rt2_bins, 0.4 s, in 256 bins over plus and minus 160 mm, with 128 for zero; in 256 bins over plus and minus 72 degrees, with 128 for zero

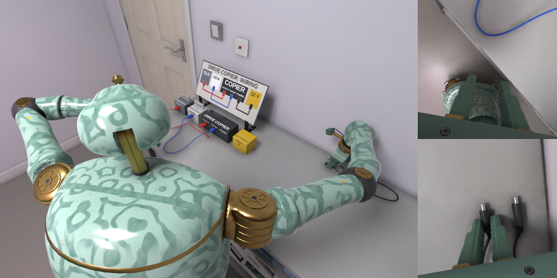R 557 -567 15, 11 15 -98, 85 -53 1, 11. L 446 170 137, 18 -20 -96, 1 -98 21, 30. Base. Camera -153 -223 779, 71 18 -68, 20 -98 -5

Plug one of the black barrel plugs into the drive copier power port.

0 124 170 178 128 130 110 255 128 128 128 128 128 128 186 128 128 128
